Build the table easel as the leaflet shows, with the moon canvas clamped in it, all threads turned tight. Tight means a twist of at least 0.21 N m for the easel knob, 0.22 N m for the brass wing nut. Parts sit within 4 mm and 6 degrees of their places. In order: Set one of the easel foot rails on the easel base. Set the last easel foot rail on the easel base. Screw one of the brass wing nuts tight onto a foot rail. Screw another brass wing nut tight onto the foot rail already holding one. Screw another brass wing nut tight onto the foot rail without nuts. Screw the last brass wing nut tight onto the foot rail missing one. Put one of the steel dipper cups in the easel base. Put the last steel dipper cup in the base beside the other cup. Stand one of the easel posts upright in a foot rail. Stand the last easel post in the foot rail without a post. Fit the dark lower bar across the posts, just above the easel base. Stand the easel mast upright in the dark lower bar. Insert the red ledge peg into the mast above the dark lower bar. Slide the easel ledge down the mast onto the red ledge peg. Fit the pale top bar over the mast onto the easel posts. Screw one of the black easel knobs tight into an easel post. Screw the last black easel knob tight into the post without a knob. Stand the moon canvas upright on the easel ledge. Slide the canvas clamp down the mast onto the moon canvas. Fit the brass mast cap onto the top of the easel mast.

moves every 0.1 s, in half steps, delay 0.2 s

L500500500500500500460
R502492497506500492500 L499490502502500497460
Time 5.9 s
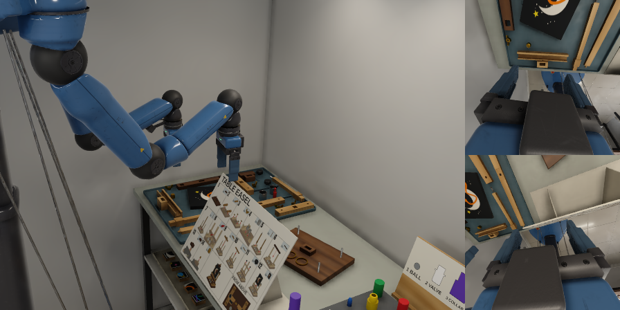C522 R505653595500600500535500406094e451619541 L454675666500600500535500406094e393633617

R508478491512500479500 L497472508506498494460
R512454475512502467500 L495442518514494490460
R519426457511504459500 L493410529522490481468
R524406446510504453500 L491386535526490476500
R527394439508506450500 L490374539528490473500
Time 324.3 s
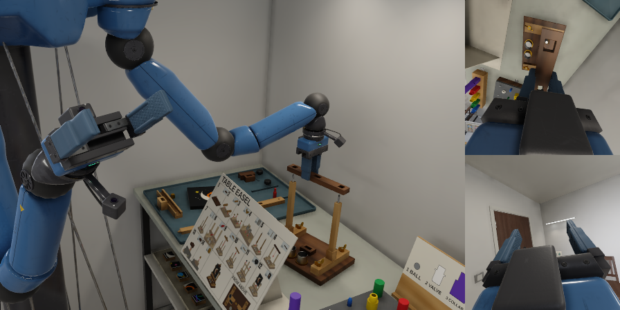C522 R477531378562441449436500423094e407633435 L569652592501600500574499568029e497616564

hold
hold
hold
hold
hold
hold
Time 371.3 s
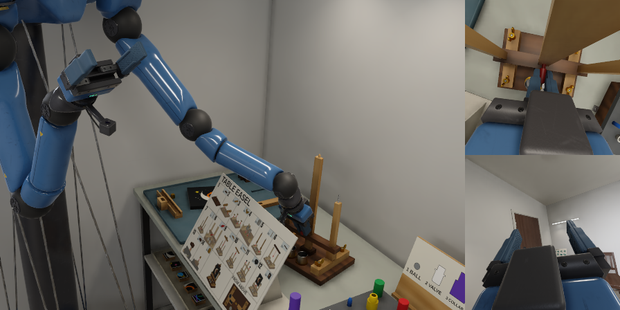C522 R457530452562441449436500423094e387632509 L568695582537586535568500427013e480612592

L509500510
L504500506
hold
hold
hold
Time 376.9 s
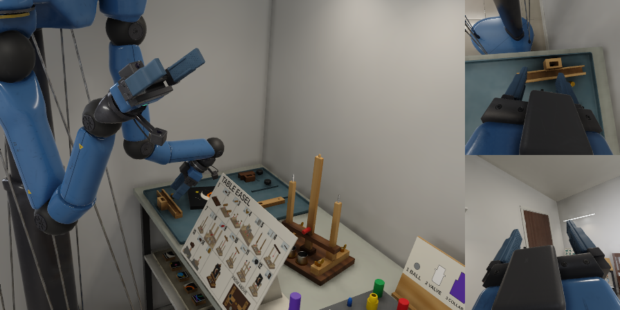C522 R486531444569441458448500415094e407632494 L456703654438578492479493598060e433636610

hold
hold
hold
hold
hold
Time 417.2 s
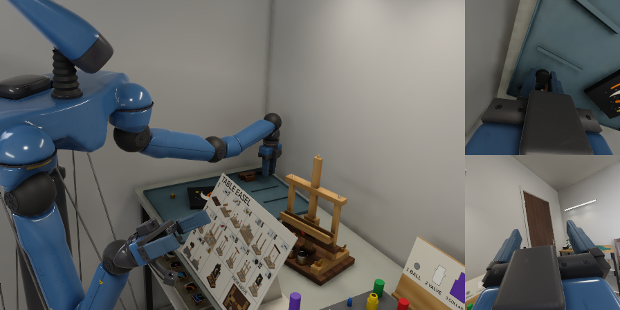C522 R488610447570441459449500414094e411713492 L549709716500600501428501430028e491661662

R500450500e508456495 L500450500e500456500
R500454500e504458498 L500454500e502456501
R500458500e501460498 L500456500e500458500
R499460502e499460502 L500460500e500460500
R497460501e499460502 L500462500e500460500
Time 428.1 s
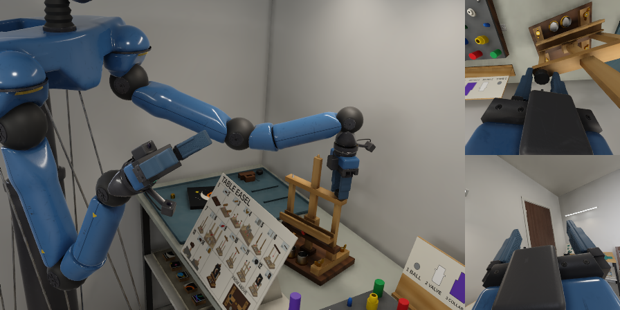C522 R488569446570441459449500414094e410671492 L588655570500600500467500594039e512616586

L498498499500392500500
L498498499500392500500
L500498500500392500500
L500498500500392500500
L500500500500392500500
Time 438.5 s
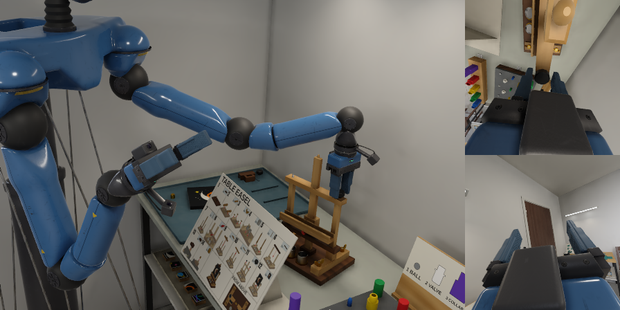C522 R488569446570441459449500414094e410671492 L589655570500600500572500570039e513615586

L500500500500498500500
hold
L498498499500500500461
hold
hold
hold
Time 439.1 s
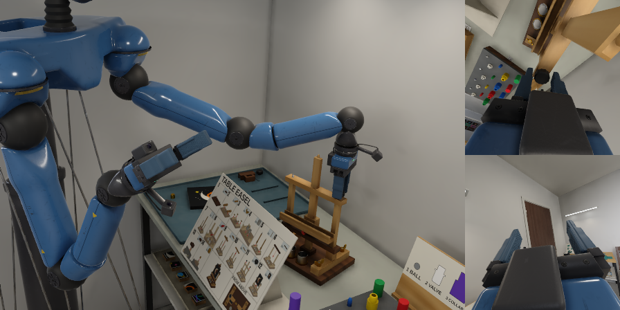C522 R488569446570441459449500414094e410671492 L589655570500600500550500586039e513615586

hold
hold
L499500502500508500500
L499500502500546500500
L500500500500586500500
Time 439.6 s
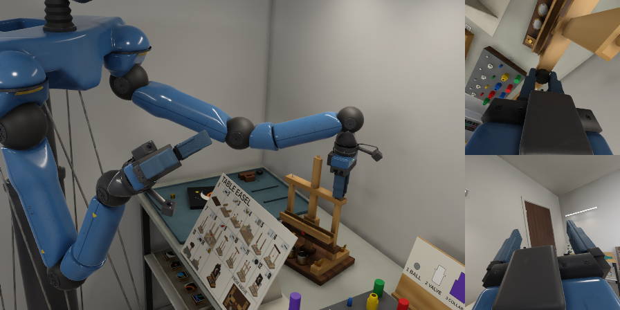C522 R488569446570441459449500414094e410671492 L588655570500600500550500586028e513615586

L500500500500604500500
L500500500500608500500
L500500500500608500500
L500500500500608500500
L500500500500608500500
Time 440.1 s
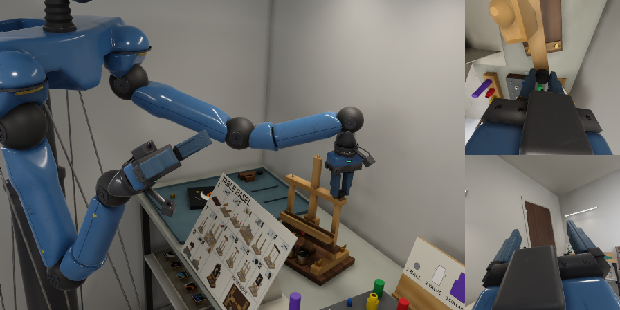C522 R488569446570441459449500414094e410671492 L588655570500600500592500538028e513615586

L500500500500608500500
L500500500500608500500
L500500500500608500500
L499500502500606500500
L499500502499608502500
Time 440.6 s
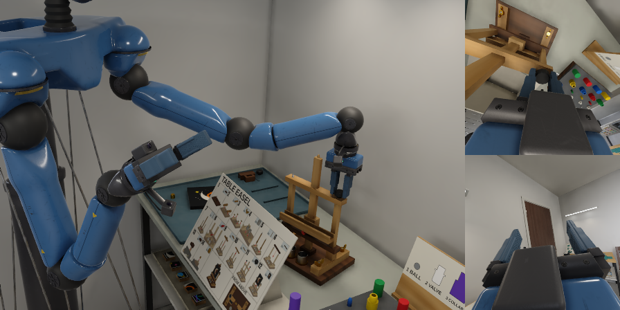C522 R488569446570441459449500414094e410671492 L588655570500600500574500433028e512615586

L500500500499608502500
L500500500500608500500
L498500499500608500500
L500500500500608500500
L500500500500608500500
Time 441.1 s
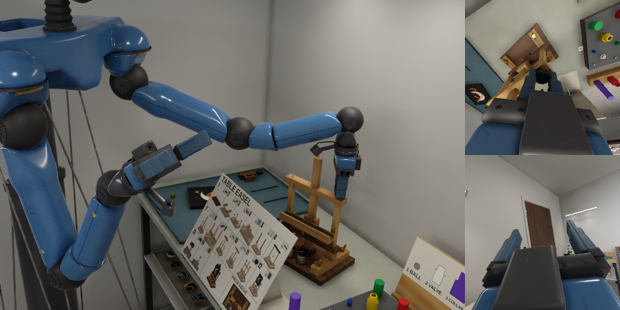C522 R488569446570441459449500414094e410671492 L589655570500600500481500402028e512616586

L500500500500608500500
L500500500500608500500
L500500500500606500500
L499500502500608500500
L499500502500608500500
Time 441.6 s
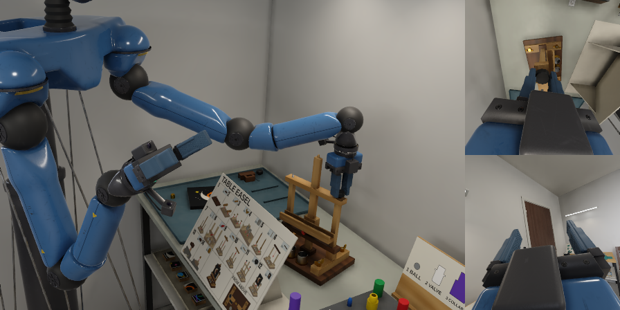C522 R488569446570441459449500414094e410671492 L589655570500600500406500466028e512616586

L500500500500608500500
L500500500500608500500
L500500500500608500500
L500500500500608500500
L500500500500608500500
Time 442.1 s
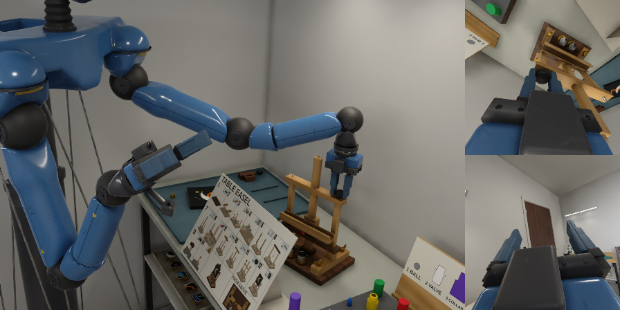C522 R488569446570441459449500414094e410671492 L589655570500600500422500563028e513616586

L500500500500600500500
L499500502500562500500
hold
hold
hold
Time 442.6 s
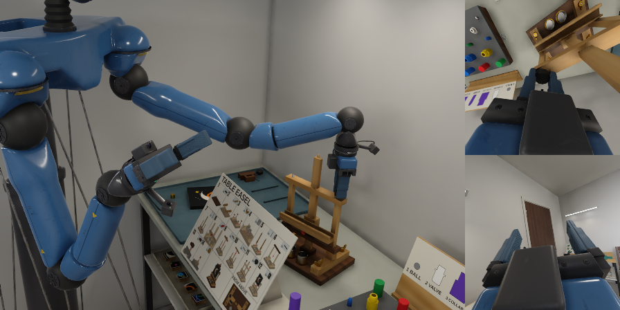C522 R488569446570441459449500414094e410671492 L589655570500600500499500600028e513615586

L500500500500500500511
hold
hold
hold
hold
hold
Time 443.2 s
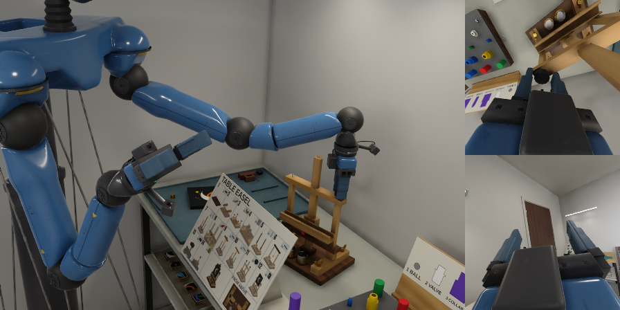C522 R488569446570441459449500414094e410671492 L589655570500600500500500600039e513615586

L498498499500476500500
L498498499500432500500
L500498500500402500500
L500500500500394500500
L499500502500392500500
L499500502502392501500
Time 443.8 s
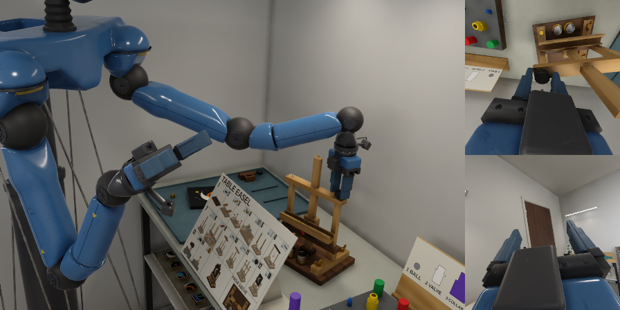C522 R488569446570441459449500414094e410671492 L589655570500600499448501586039e513616586

L500498500502392501500
L500498500500392500500
L500500500500392500500
L500500500500392500500
L500498500501394498500
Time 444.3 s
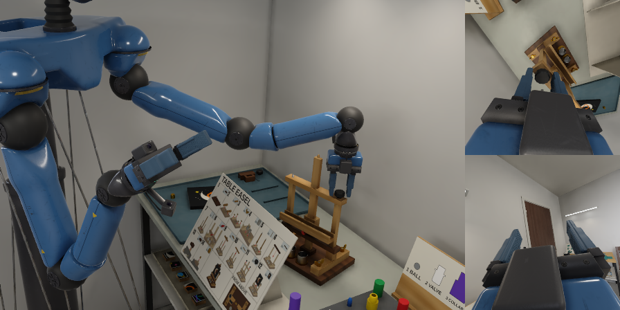C522 R488569446570441459449500414094e410671492 L589655570500600500401500510039e513615586

L497500501500394500500
L498500499500392500500
L500498500500392500500
L500498500500392500500
L499500502500392500500
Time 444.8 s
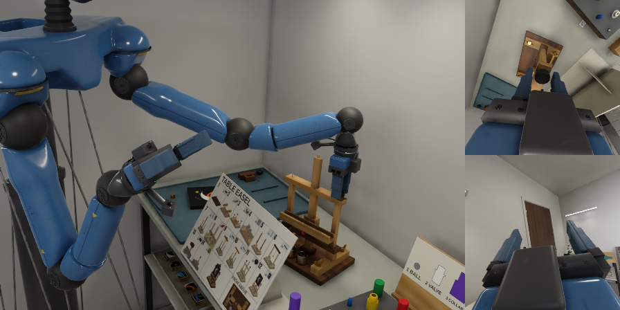C522 R488569446570441459449500414094e410671492 L588655570500600500448500414039e512616586

L500500500500392500500
L500500500500392500500
L500498500500394500500
L499498502500394500500
L499498502500392500500
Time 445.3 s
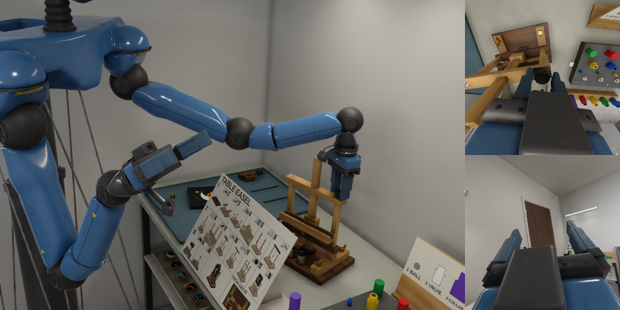C522 R488569446570441459449500414094e410671492 L589655570500600500547500412039e512616586

L500500500500392500500
L500500500500392500500
L498500499500392500500
L498498499500392500500
L500498500500392500500
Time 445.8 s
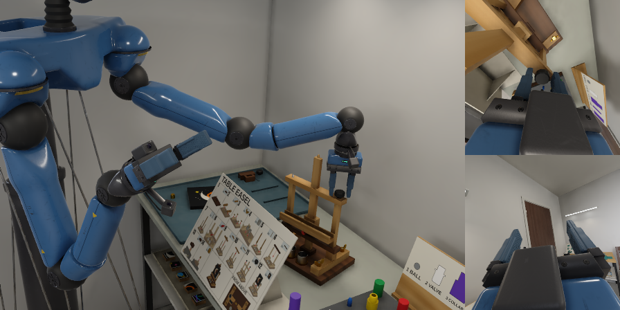C522 R488569446570441459449500414094e410671492 L589655570500600500599500484039e513615586

L500500500501392498500
L500500500501392498500
L500500500500418500500
L500498500500462500500
L499498502500490500500
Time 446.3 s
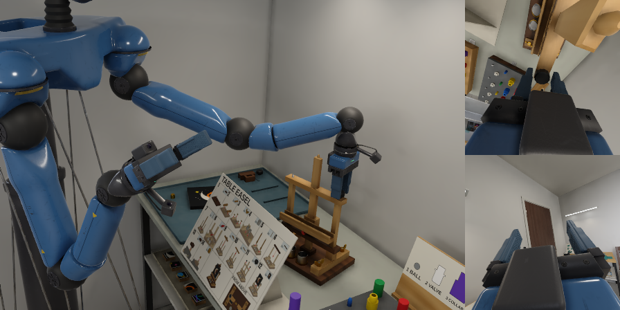C522 R488569446570441459449500414094e410671492 L589655570500600500558500581039e512616586

hold
hold
L498500499500500500461
hold
hold
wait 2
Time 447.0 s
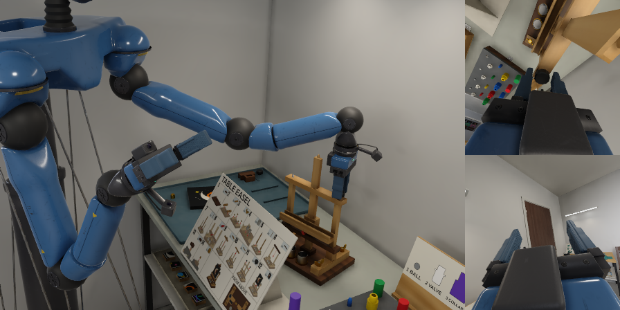C522 R488569446570441459449500414094e410671492 L588655570500600500550500587039e512616586

hold
hold
hold
L500500500500526500500
L500500500500570500500
L500500500500598500500
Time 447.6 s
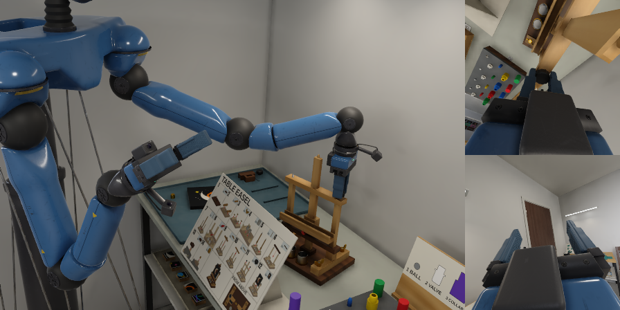C522 R488569446570441459449500414094e410671492 L588655570500600500550500587028e512616586

L500500500500606500500
L500500500500608500500
L500500500500608500500
L500500500500608500500
L500500500500606500500
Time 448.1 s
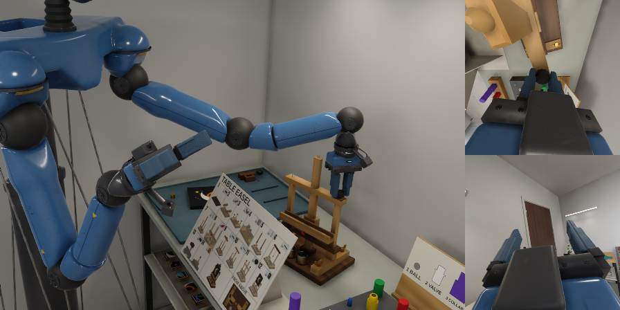C522 R488569446570441459449500414094e410671492 L588655570500600500598500519028e513615586

L500500500500606500500
L499500502500608500500
L499500502500608500500
L500500500500608500500
L500500500500608500500
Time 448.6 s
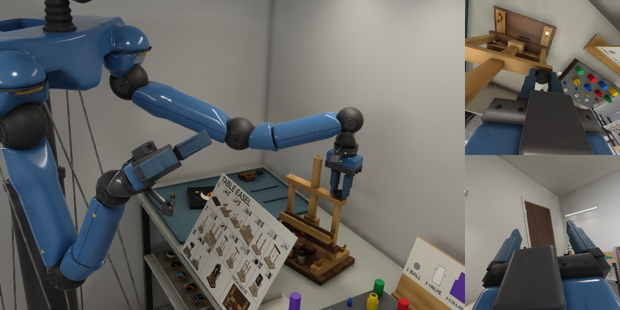C522 R488569446570441459449500414094e410671492 L588655570500600500567500426028e512616586

L500500500500608500500
L500500500500608500500
L500500500500608500500
L500500500500608500500
L500500500500608500500
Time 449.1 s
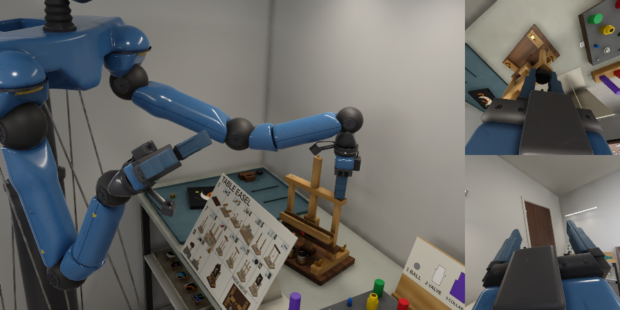C522 R488569446570441459449500414094e410671492 L588655570500600500471500404028e512616586

L500500500500608500500
L500500500500608500500
L499500502500608500500
L499500502500608500500
L500500500500608500500
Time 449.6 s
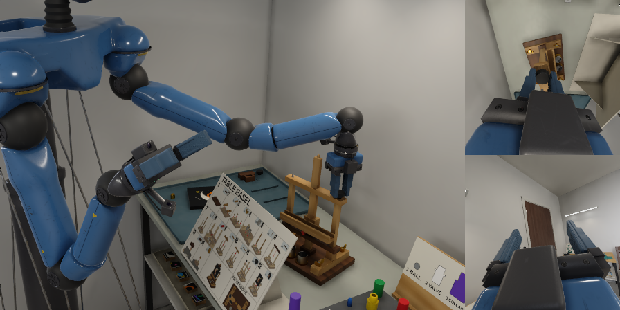C522 R488569446570441459449500414094e410671492 L589655570500600500406500466028e512616586

L500500500500608500500
L500500500500608500500
L500500500500608500500
L500500500500608500500
L500500500500608500500
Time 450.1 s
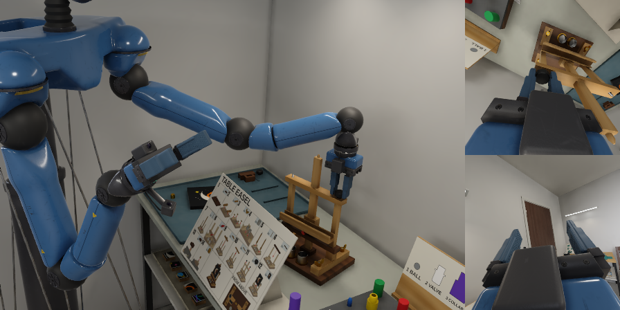C522 R488569446570441459449500414094e410671492 L588655570500600500429500571028e512616586

L500500500500582500500
L500500500500538500500
L499500502500510500500
hold
hold
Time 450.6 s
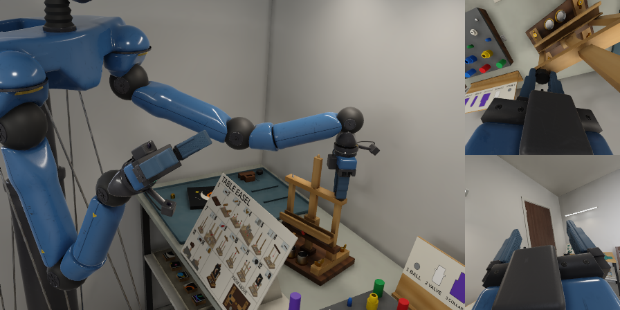C522 R488569446570441459449500414094e410671492 L589656570500600500500500600028e513615586

L500500500
L500500500500500500511
hold
hold
hold
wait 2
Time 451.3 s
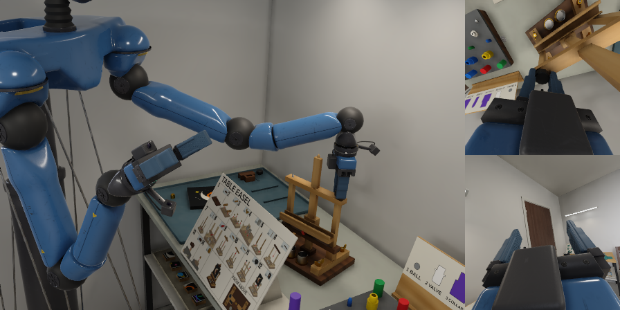C522 R488569446570441459449500414094e410671492 L588656570500600500501500600036e513616586

L500500500500492500500
L500500500500454500500
L500498500500414500500
L500498500500396500500
L500498500500394500500
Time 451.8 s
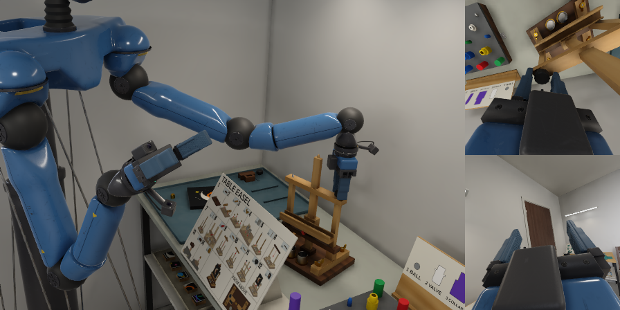C522 R488569446570441459449500414094e410671492 L589656570500600500485500599039e513615586

L497500501500392500500
L497500501500392500500
L500500500502392501500
L500498500502392501500
L500498500500392500500
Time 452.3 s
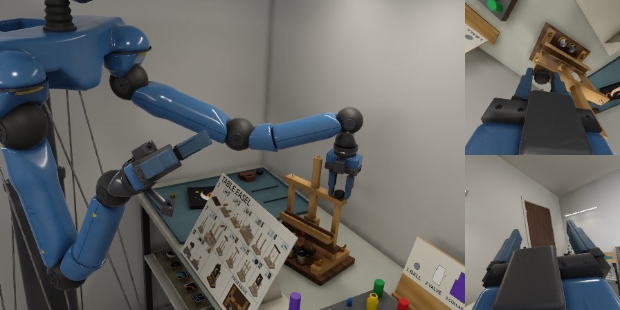C522 R488569446570441459449500414094e410671492 L588656570500600499408500540039e512616586

L500500500500392500500
L500500500500392500500
L500498500501394498500
L497500501500394500500
L497500501500392500500
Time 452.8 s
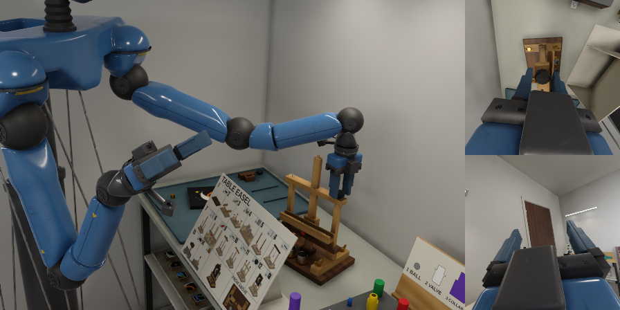C522 R488569446570441459449500414094e410671492 L589656570500600500419500442039e513616586

L500498500500392500500
L500498500500392500500
L500500500500392500500
L500500500500392500500
L500498500500394500500
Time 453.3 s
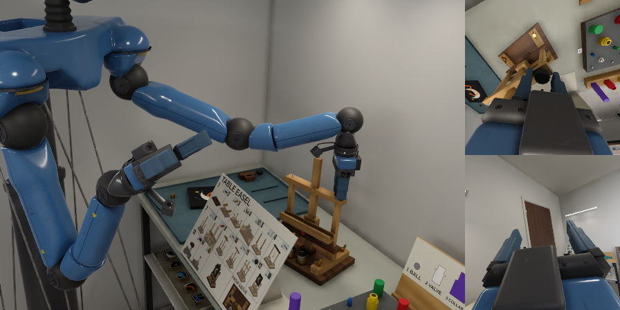C522 R488569446570441459449500414094e410671492 L588656570500600500507500400039e512616586

L499498502500394500500
L499500502500392500500
L500500500500392500500
L500500500500392500500
L498500499500392500500
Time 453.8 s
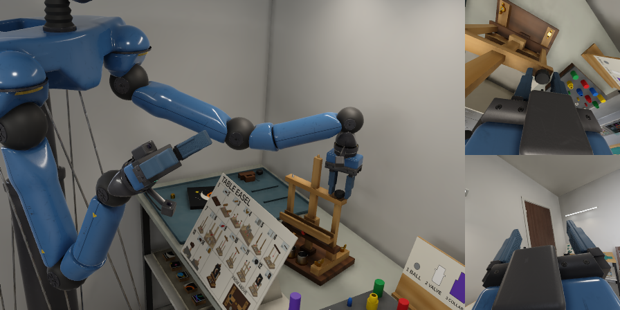C522 R488569446570441459449500414094e410671492 L588656570500600500589500455039e513616586

L498500499500392500500
L500498500501392498500
L500498500501394498500
L500500500500400500500
L500500500500438500500
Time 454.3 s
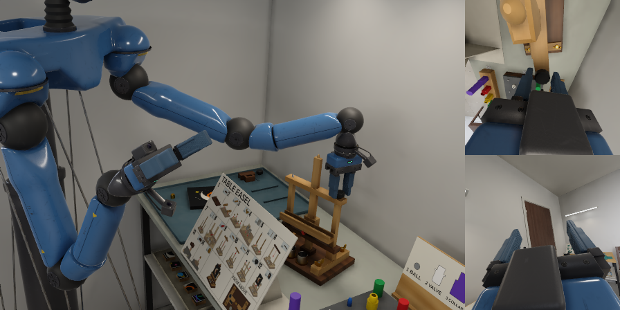C522 R488569446570441459449500414094e410671492 L589656570500600500585500553039e512616586

L499498502500478500500
hold
hold
L500500500500502500461
hold
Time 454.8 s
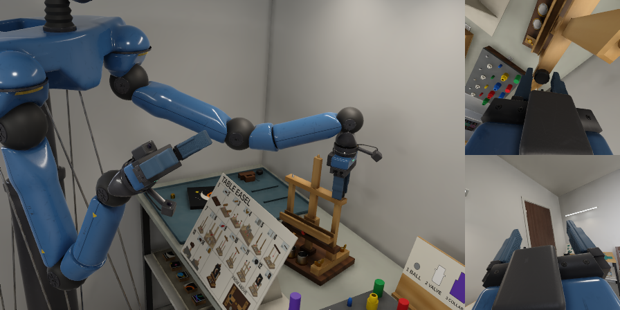C522 R488569446570441459449500414094e410671492 L588656570500600500550500587039e512616586

hold
hold
hold
hold
L500498500500508500500
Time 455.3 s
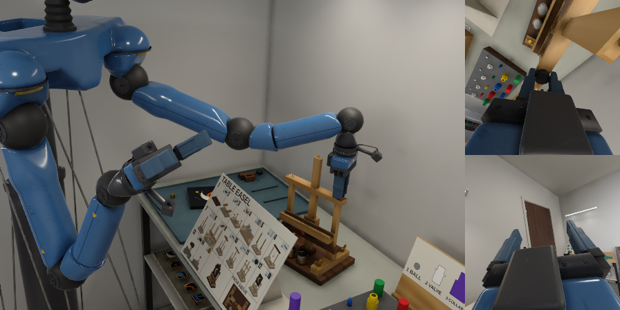C522 R488569446570441459449500414094e410671492 L589656570500600500551500586030e512616586

L500498500500546500500
L498500499500586500500
L498500499500602500500
L499498502500606500500
L499498502499608502500
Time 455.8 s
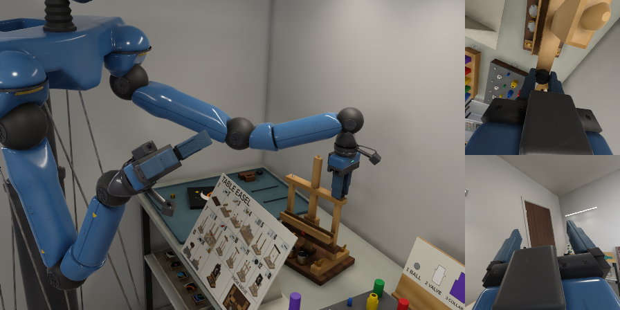C522 R488569446570441459449500414094e410671492 L589656570500600500570500571028e512616586

L500500500499608502500
L500500500500606500500
L497500501500606500500
L497500501500608500500
L500498500500608500500
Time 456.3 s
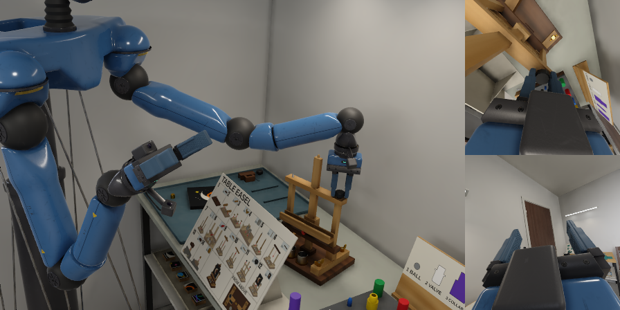C522 R488569446570441459449500414094e410671492 L589656570500600500595500469028e512616586

L500498500500608500500
L500500500500608500500
L500500500500606500500
L500500500500606500500
L500498500500608500500
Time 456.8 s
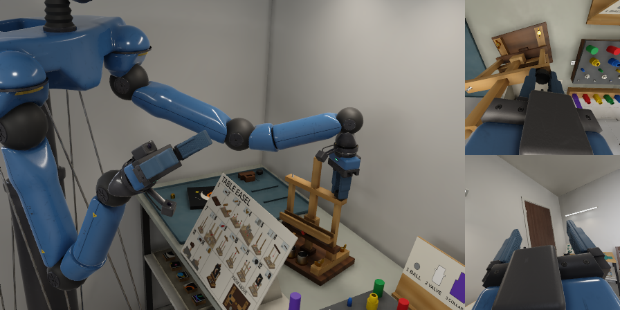C522 R488569446570441459449500414094e410671492 L589656570500600500532500405028e512616586

L500498500500608500500
L500498500500608500500
L499500502500608500500
L499500502500608500500
L500500500500606500500
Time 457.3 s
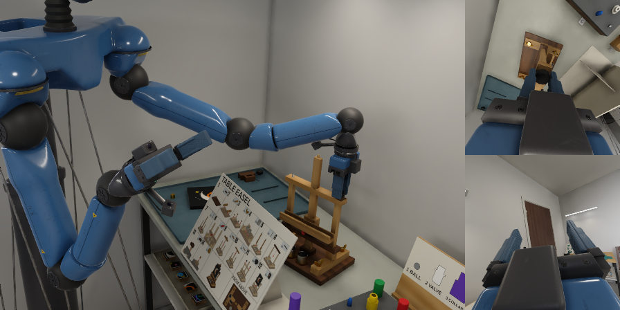C522 R488569446570441459449500414094e410671492 L589656570500600500436500423028e512616586

L500500500500606500500
L500498500500608500500
L500498500500608500500
L498500499500608500500
L498500499500608500500
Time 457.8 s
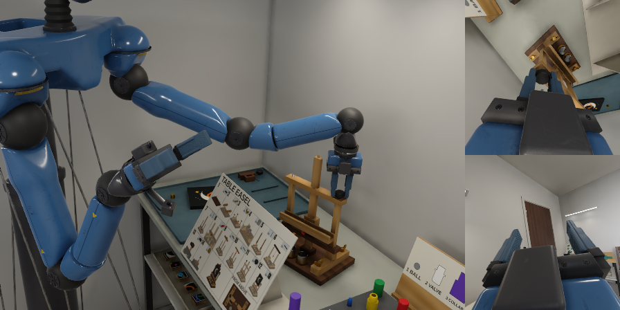C522 R488569446570441459449500414094e410671492 L589656570500600500401500515028e513615586

L500500500500602500500
L500500500500564500500
L499500502500524500500
hold
hold
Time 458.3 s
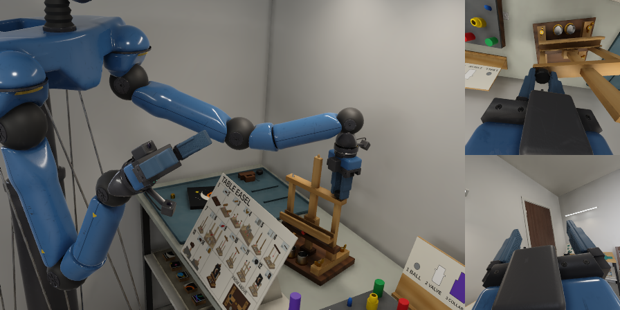C522 R488569446570441459449500414094e410671492 L589656570500600500456500590030e513615586

hold
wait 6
L499500502500518500500
L499500502500534500500
L499500502500524500500
L499500502500508500500
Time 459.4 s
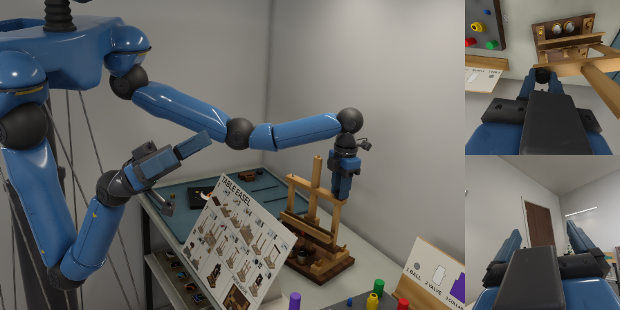C522 R488569446570441459449500414094e410671492 L589656570500600500463500593029e512616586

hold
hold
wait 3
L500500500500508500500
L500500500500512500500
L497500501500508500500
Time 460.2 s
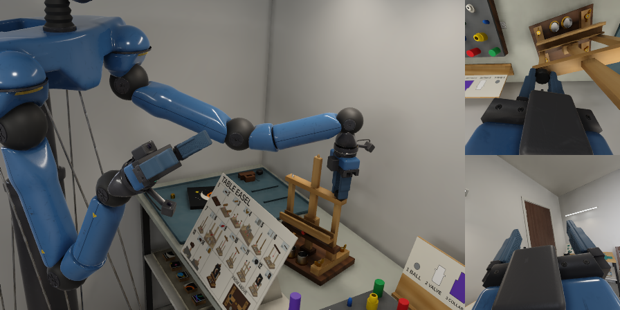C522 R488569446570441459449500414094e410671492 L589656570500600500473500596029e512616586

hold
hold
L499500502
L499500502499502502500
L499500502499508502500
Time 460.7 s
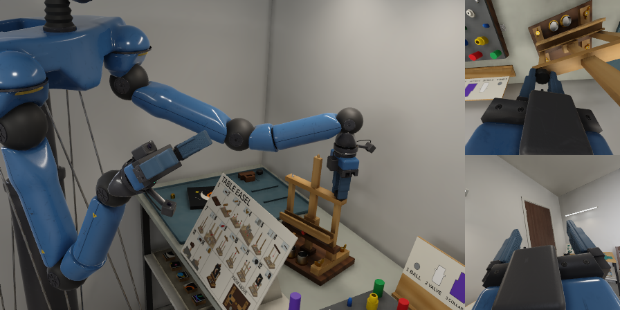C522 R488569446570441459449500414094e410671492 L589656570500600500478500597028e512616586

L500500500500514500500
L499500502500512500500
hold
hold
L499500502500502500512
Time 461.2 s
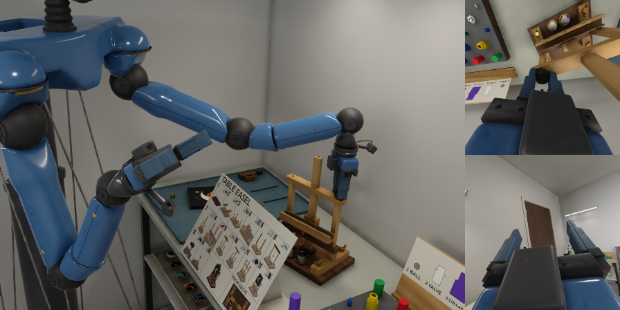C522 R488569446570441459449500414094e410671492 L589656570500600500484500599028e512616586

hold
hold
hold
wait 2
L500496500
L501488498
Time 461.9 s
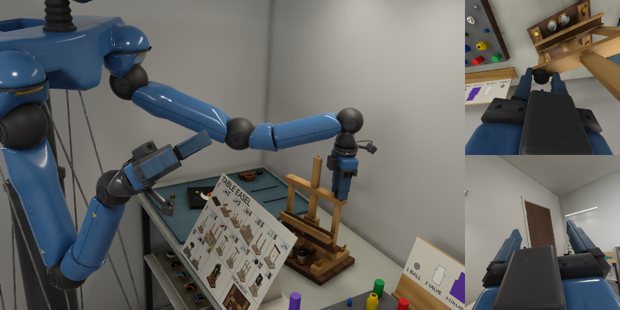C522 R488569447570441459449500414094e410671492 L588656570500600500485500599040e512616587

L500478500500500496500
L500468507498500492500
L503464521498498489500
L508474550498490489500
L510490580498486489500
